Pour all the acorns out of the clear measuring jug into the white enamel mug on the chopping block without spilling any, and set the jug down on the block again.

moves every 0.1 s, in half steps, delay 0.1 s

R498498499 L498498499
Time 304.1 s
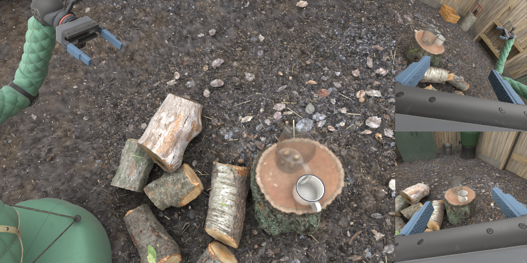C565 R536648198520528594596474488110e444728149 L422656384576525440453456423110e296736412

L508502494502498501500
L521508485504496501500
L541516472507492504500
L562524460511488505500
L575532449515486506500
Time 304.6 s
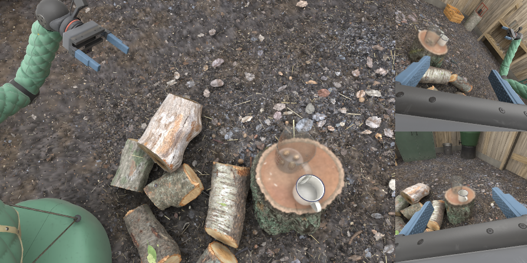C565 R536648198520528594596474488110e444728149 L428660380578529444458458420110e298734413

L581536444515484506500e554476524
L583538443514484508500e570484518
L585538443514484508500e583494507
L583536445513484506500
L583536445513486506500
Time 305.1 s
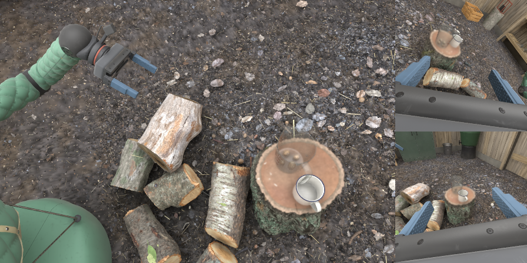C565 R536648198520528594596474488110e444728149 L450670366582540460472467410110e313729419

L582538447510486507500
L585538445510484507500
L585540445511484505500
L582538447511486505494
L583540445508486507500
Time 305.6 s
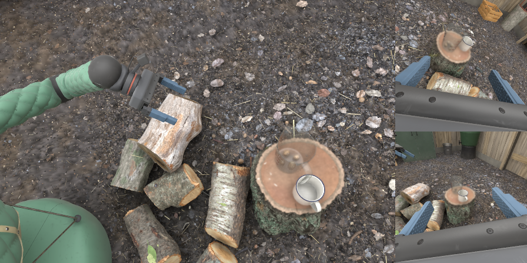C565 R536649198520528594596474488110e444728149 L473681351584548476486475404110e338733412

L585540445508486507484
L584540447509486505500
L584540447509486505489
L581540449507486504500
L581540451507486504488
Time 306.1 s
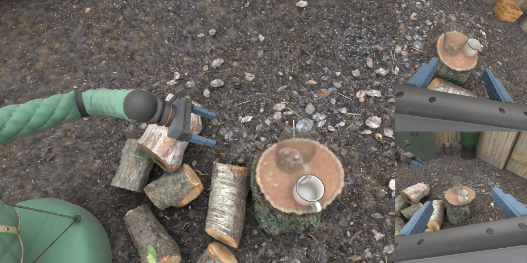C565 R536649198520528594596474488110e444728149 L493691338584554489498482402083e363738397

L583542451508486502500
L583542451508486502487
L578540452508486502500e565484463
L573538455506488502500e566430523
L572538460506488502485e570386560
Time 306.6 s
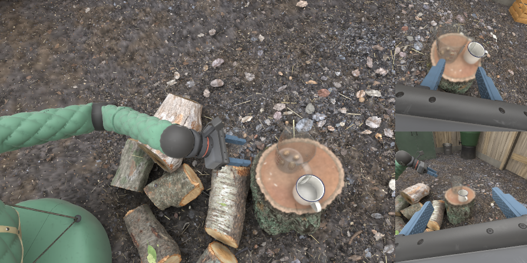C565 R536649198520527594596474488110e444728149 L515703325582557504512490401058e382738381

L572540467506488502500e578370556
L570542466506488502487e581378530
L576546468506488502500e584384505
L580550467506488502500e585396481
R498494499 L574548475504488499500e574420467
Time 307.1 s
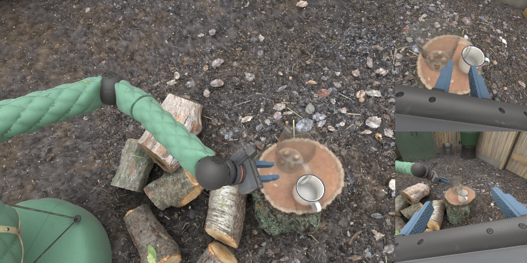C565 R536649198520528594596474488110e444728149 L538716313580557518524497403030e403707391

L563544483504490499500e562444460
L545534494504492501500e543464467
R498496501 L527522500e526480476
L512512501500498500500e512494487
hold
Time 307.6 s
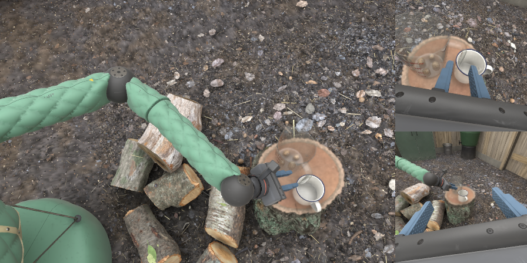C565 R536648198520527594596474488110e444728149 L550726310579556526531500405030e416692384

R498496501
hold
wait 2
L498496501
L497494503
R498496499
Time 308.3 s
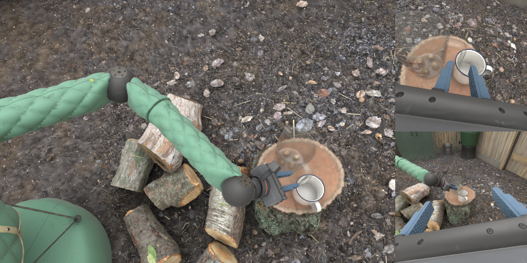C565 R536648198520527594596474488110e444728149 L551727310579556526531500405030e417691383

hold
L498496499
hold
L506502502e507496492
L521510506e516478488
L537516511e523476479
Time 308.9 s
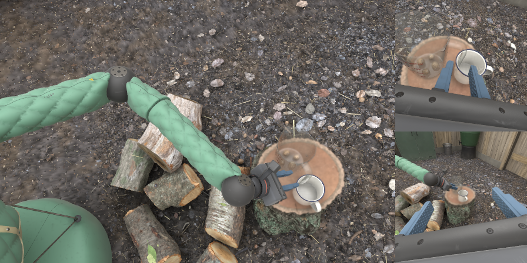C565 R536648198520527594596474488110e444728149 L551727310579556526531500405030e417691383

R499496502 L548524514e523490471
L547528516e518508468
L540524514
L528516510
L519510506
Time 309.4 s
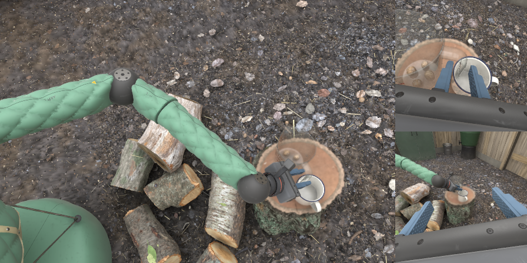C565 R536649198520528594596474488110e444728149 L562734314579556526532500405030e422688378

L513506506
hold
hold
L498496499500500500470
hold
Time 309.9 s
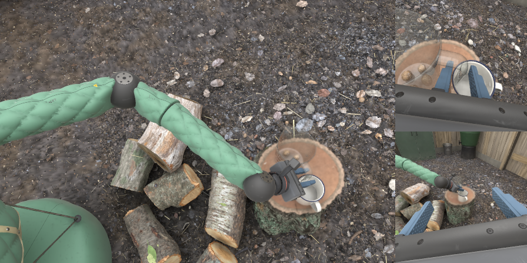C565 R536648198520527594596474488110e444728149 L566736315579556526531500405030e422689376

R498496501
hold
hold
hold
L498488499
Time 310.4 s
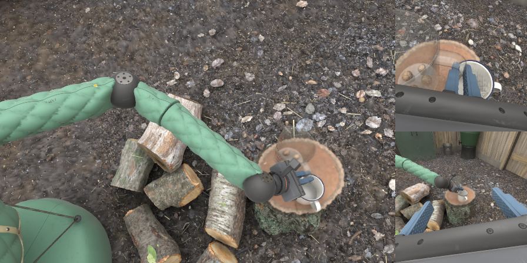C565 R536648198520527594596474488110e444728149 L566736315579556527531501405010e423688376

L498478499
L499462502
L499448502
L498434501
L498430499
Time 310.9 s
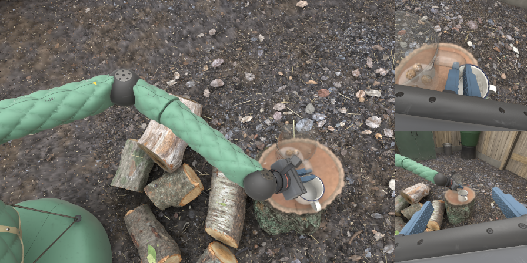C565 R536648198520527594596474488110e444728149 L566731315579556526532500405009e423686377

L500444500e509476498
L500462500e507482498
L498478501
hold
hold
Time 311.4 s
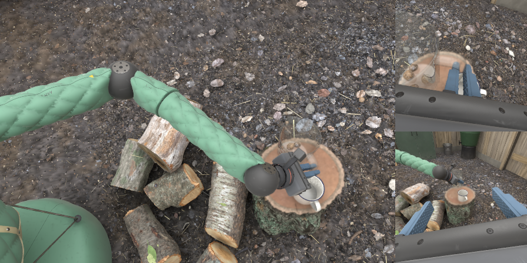C565 R536648198520527594596474488110e444728149 L565718315579556526531500405009e424680379

L500494500
hold
hold
hold
hold
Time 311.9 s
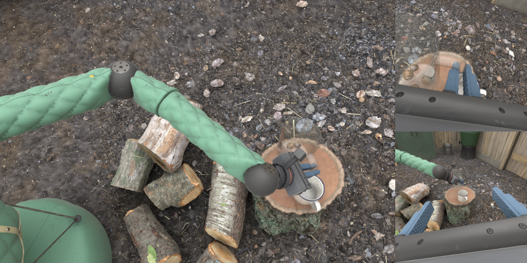C565 R536648198520527594596474488110e445728149 L566718315579556526531500405009e424680379

L500494500
hold
L498496499
L498496499
L499490498500502500500
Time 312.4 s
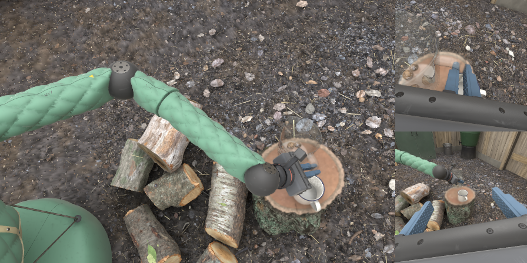C565 R536648198520527594596474488110e445728149 L566718315579556526531500405009e424680379

L498480493494504498500
L498468485487506494500
L498458479477510491500
L498452472471512492500
L496454470469514493500
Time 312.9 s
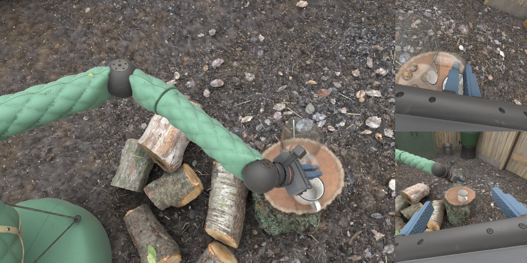C565 R536648198520527594596474488110e445728149 L566712311582555517527489404009e422680381

L497456468469514493500
L497454468467514492500e490514507
L496454470467514492500e492512506
L496454470467514492500e493512504
L497460468468514495500
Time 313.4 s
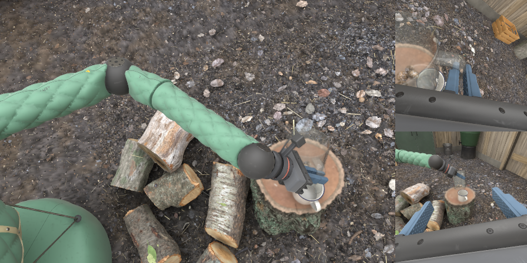C565 R536648198520527594596474488110e444728149 L565701303585551490514459410009e419683385

L495466467468514497500
L494474469468514497500
L494480471468514497500
L496486470467514499500
L496492470466514501500e498518493
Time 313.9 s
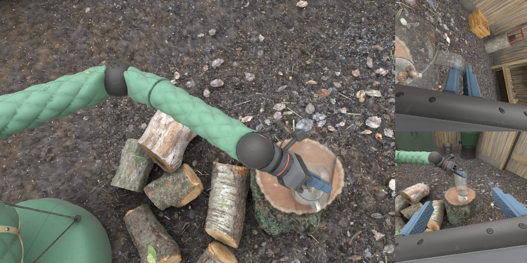C565 R536648198520527594596474488110e444728149 L564694294583542464502433426009e416687386

L494500469466514501500e498518493
L492510471466514501500e498520491
L492514471466514501500e499518489
L493516473468512503500e500522485
L495516476470512504500e502530480
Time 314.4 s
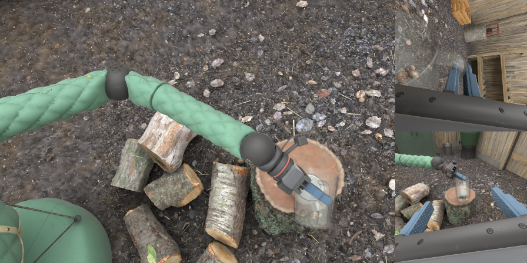C565 R536648198520527594596474488110e444728149 L563696286577528442495413451010e415692385

L495516476472512504500e498546470
L495512482476508504500e496556463
L494506486483506501500e494556465
L495502494491504502500e495540474
L497500497496502501500
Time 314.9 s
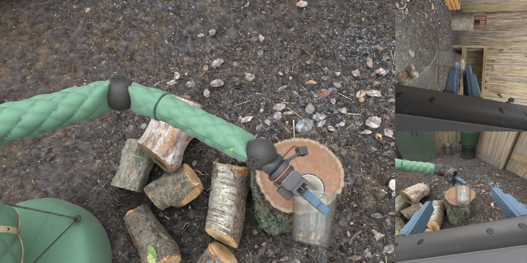C565 R536648198520527594596474488110e444728149 L562700281571517431495404471010e414701380

hold
hold
hold
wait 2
L496494499
hold
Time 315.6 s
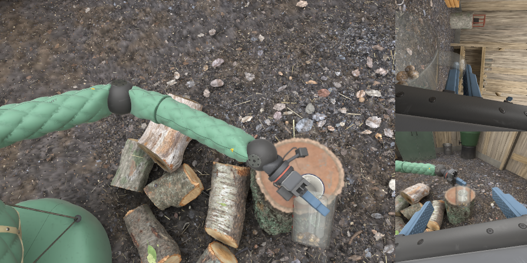C565 R536648198520527594596474488110e444728149 L562701280570515430495404474010e414703379

hold
hold
L502490507494500500500
L504484516485498502500
L505480526478498504500
L505480535476500504500
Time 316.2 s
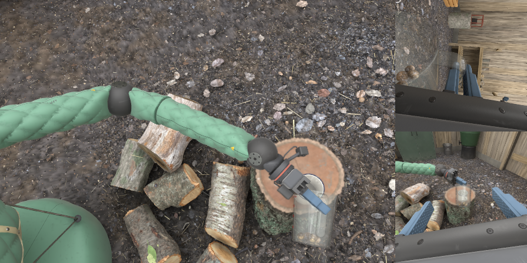C565 R536648198520527594596474488110e444728149 L563700281570512430496402479010e413705378

L505480535476500504500
L504484530479500502500
L504486524482500503500
L504488522482500503500
L504488522485498502500
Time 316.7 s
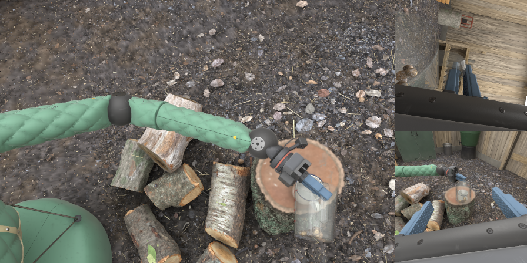C565 R536648198520527594596474488110e444728149 L564696289569501428500400498010e410714374

L502490521485498502500
L502490523485500502500
L504492524482500503500
L504492522482500503500
L504492524485500502500
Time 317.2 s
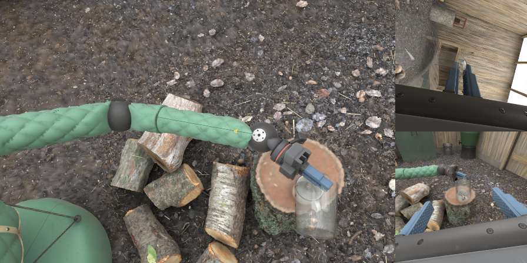C565 R536648198520527594596474488110e444728149 L566695295570493429503401512010e408720370

L503492526485500502500
L502494523484500504500
L502494521484500504500
L504494522485498502500
L503496520485498502500
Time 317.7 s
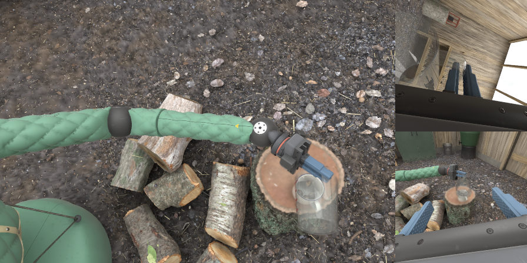C565 R536648198520527594596474488110e444728149 L567694302570485430506404526010e407724367

L501498517487500501500
L501496511494500500500
hold
L498494501
hold
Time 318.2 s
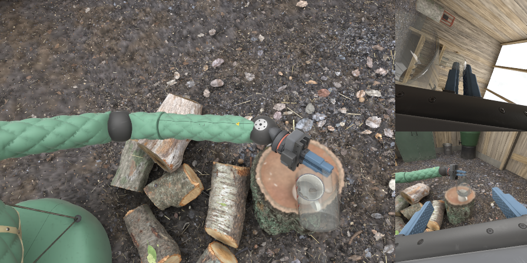C565 R536648198520527594596474488110e444728149 L568695305571481432507406533010e407726364

hold
hold
hold
L498494499498500499500
L498494499500500500500
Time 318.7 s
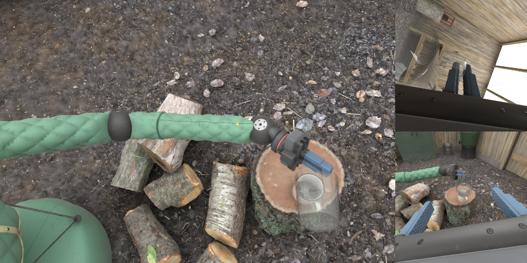C565 R536648198520527594596474488110e444728149 L567695305571481432507406533010e406726364

L496492501504502499500
L493490502513502498500
L489488503524502495500
L487486502531504492500
L484488504536504492500
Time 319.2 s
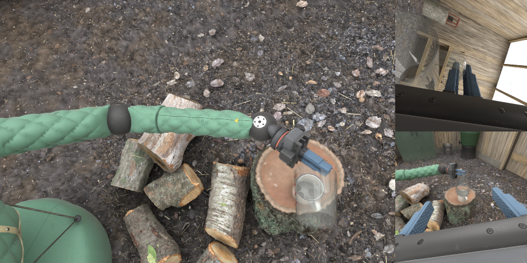C565 R536648198520527594596474488110e444728149 L566694305570486430505403524010e407723369

L484490504536504492500
L484492504536504492500
L484494504536504492500
L486492506536504490500
L486492506538504490500
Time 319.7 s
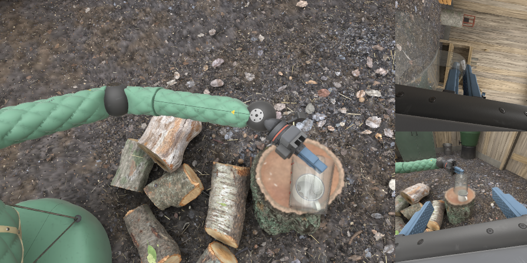C565 R536648198520527594596474488110e444728149 L562692306567507426496401487010e407711382

L484494504538504492500
L484492506536504492500
L486492504536504490500
L486494506536504490500
L484494506534504489500
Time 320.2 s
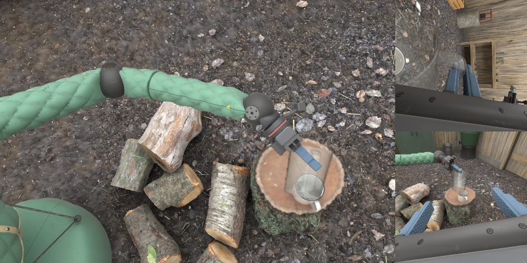C565 R536648198520527594596474488110e444728149 L559692307566525429488410458010e407697392

L485498508534504489500
L486506506536504490500
L486512506536504490500
L486520506537504488500
L485528508537504488500
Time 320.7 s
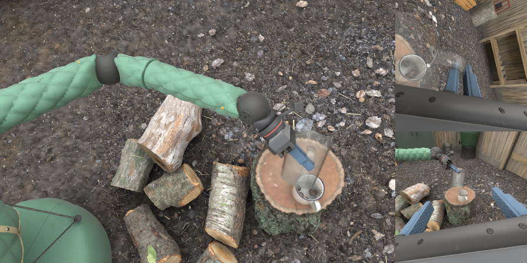C565 R536648198520527594596474488110e444728149 L556694309567541439477433429010e407687398

L486534506535504487500
L487534509535502487500
L485536508537502488500
L486534506537504488500
L488536507535504487500
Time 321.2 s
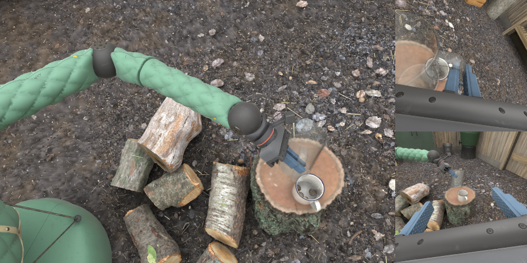C565 R536648198520527594596474488110e444728149 L552704311571552452468463413010e405682402

L488542507535504487500
L488562507532502489500
L488582505528502489500
L490592505521502492500e496542486
L493582504514502494500e498538485
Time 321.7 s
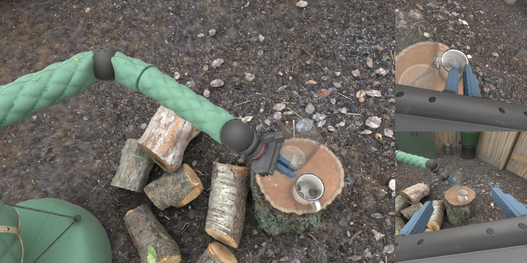C565 R536648198520527594596474488110e444728149 L550721313576556466463493407010e404686402

L496560501509502496500
L498540499
L499522502
L498514501
L498504501502498499500
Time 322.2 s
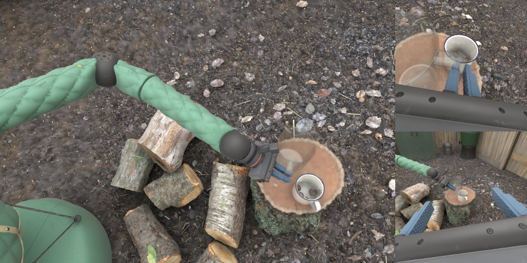C565 R536648198520527594596474488110e444728149 L549734313576556468462499407010e403692400

L498502499
hold
L498498501498500501500
hold
hold
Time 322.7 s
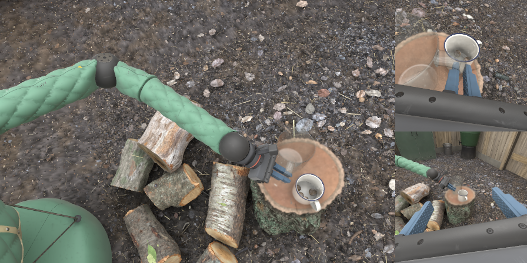C565 R536648198520527594596474488110e444728149 L549735313577556469462501407010e402694400

L500498500498500501521
hold
hold
hold
L496494501
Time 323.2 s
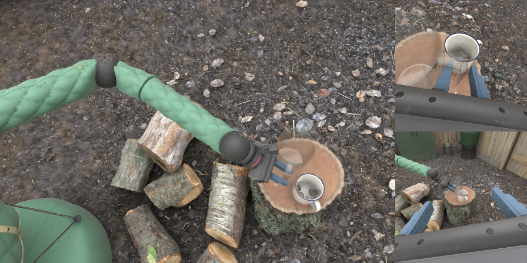C565 R536649198520527594596474488110e444728149 L549736313577556469462500407031e402693400

L486488504
L474478509
L458464515
L446450520501500502500e472476538
L443434523502500507500e475456543
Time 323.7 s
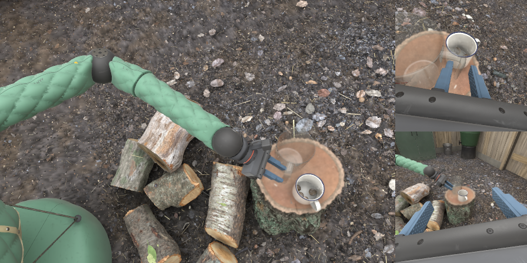C565 R536648198520527594596474488110e444728149 L544732315577556469462499407031e398692404

L453416520503500511540e488442536
L476404512505500512540e507436519
L500400500505500512540e527434500
L519404493505500512540e539434486
R498496499 L526414491503500511540e544444477
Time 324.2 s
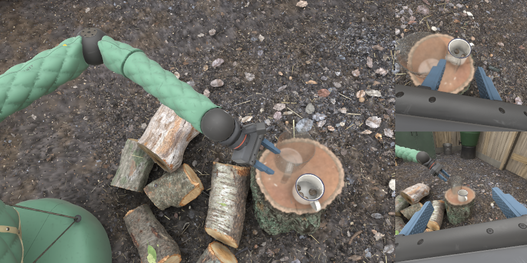C565 R536648198520527594596474488110e444728149 L536708319571564471463499407067e397677412

R498496499 L521436492502500509540e536464477
L514458496503500505500
L505480497
R498496501 L501492498
hold
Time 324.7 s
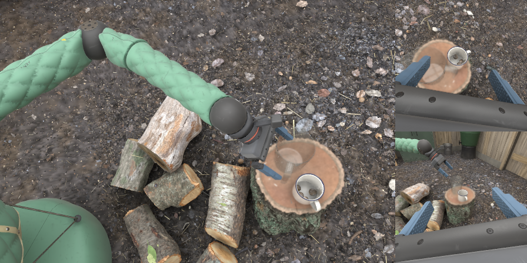C565 R536648198520527594596474488110e444728149 L540696317567569472463499407110e403667409

hold
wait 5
L499498504
hold
hold
R498496499
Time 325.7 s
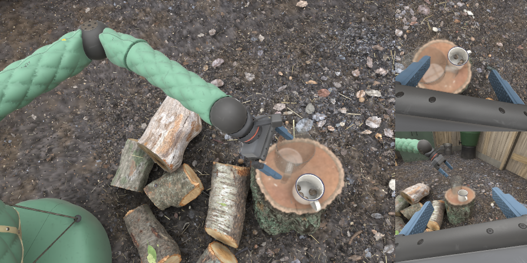C565 R536648198520527594596474488110e444728149 L540697317568568472463499407110e403667409

hold
hold
hold
hold
hold
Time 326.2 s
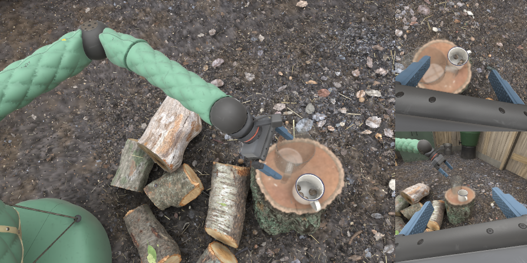C565 R536648198520527594596474488110e444728149 L540697317568568472463499407110e403667409

hold
hold
hold
hold
hold
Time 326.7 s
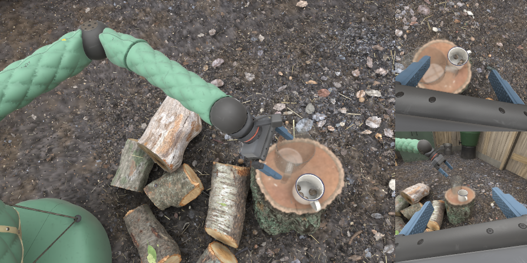C565 R536648198520527594596474488110e444728149 L540697317568568472463499407110e403667409

done
